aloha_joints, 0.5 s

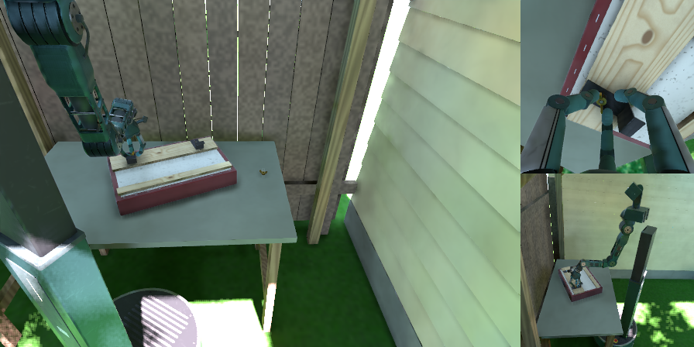R joints -36 9 85 14 -56 157, 403 265 111, 0 0 -100, -58 -82 0, 28, tips 0 -22 152, 19 11 152, -19 11 152. Torso joints 837. Base. Camera -319 -678 819, 73 35 -59, 46 -89 5
[-0.631, 0.153, 1.483, 0.252, -0.979, 2.748, 0.19, 0.000, -0.022, 0.152, 0.019, 0.011, 0.152, -0.019, 0.011, 0.152, 0.837, 0.000, 0.000, 0.000]

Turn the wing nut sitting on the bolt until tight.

[-0.542, 0.266, 1.385, 0.620, -1.326, 2.018, 0.18, 0.000, -0.021, 0.153, 0.019, 0.011, 0.152, -0.019, 0.011, 0.153, 0.837, 0.000, 0.000, 0.000]
